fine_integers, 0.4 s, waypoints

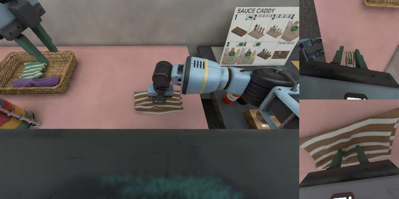R 450 -47 815, 0 1 -100, 2 -100 -1, 42. L 417 276 1142, 1 1 -100, 99 -16 0, 35. Base. Head 0 60. Camera 151 0 1353, 50 0 -87, 0 -100 0
45023,-4696,81494,-31359,-303,27,4204,41669,27638,114177,-23875,-20376,-144,3459,0,0,0,15,10483

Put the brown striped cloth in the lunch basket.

45017,-4599,81113,-31386,-393,82,4204,41706,27618,114133,-23873,-20374,-140,3459,-7,-5,-2,11,10479
